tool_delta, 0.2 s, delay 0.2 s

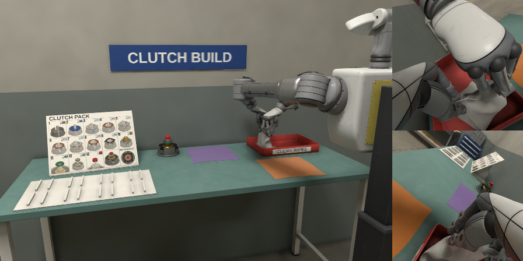R 408 439 1639, -5 100 0, -97 -4 -24, 0, tips 17 41 136, 28 56 136, 7 57 136, -11 47 60. L 385 439 1725, -1 100 -10, -97 -4 -24, 0, tips 17 -42 135, 18 -56 136, 7 -48 68, -11 -47 60. Base. Camera 564, 0 25 97, 100 0 0

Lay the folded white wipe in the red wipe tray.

R498475514494499500500t502516495i497490497m499493496r500500500 L495478514495498500501t501485495i502513495m500500500r500501500 B500500500
